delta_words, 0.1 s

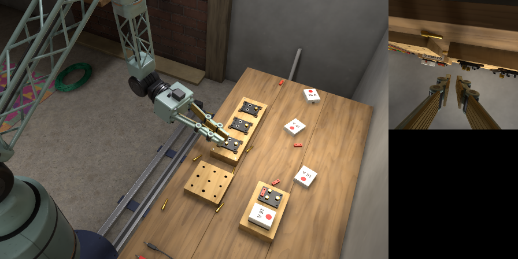R 84 792 663, 77 17 -61, 61 7 79, 16. Base. Camera 886, 0 75 66, 100 0 0

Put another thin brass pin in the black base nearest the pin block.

R left 16 up 10 near 19 tipaway 1 cw 15 tipleft 9 open 4 B500500500
